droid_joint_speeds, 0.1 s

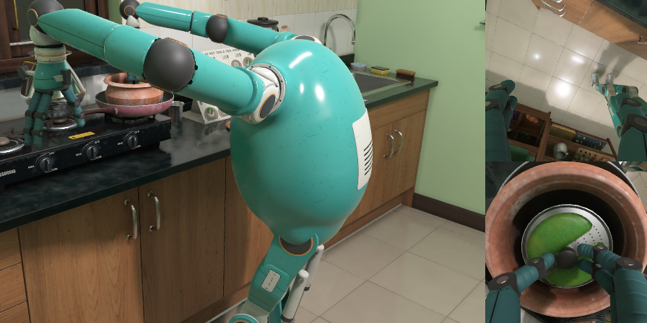R joints 103 39 -70 43 92 -100 -94, 622 -191 241, 0 0 -100, -52 85 0, 30, tips 0 -24 145, 12 23 146, -12 23 147. L joints 29 111 -6 96 -68 100 -78, 353 509 298, 0 0 -100, 0 -100 0, 126, tips 0 75 145, 12 -74 147, -12 -74 147. Torso joints 475. Base. Camera -427 1383 661, 35 -87 -36, -92 -38 3

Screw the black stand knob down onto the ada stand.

[0.00, 0.00, 0.00, 0.00, 0.00, 0.00, 0.06, 0.80, 0.000, 0.041, 0.000, 0.000, -0.031, 0.001, 0.000, -0.034, 0.001, -0.01, 0.01, -0.01, 0.00, 0.01, -0.01, -0.01, 0.00, 0.000, 0.000, 0.000, 0.000, 0.000, 0.000, 0.000, 0.000, 0.000, 0.000, 0.000, 0.000, 0.00]
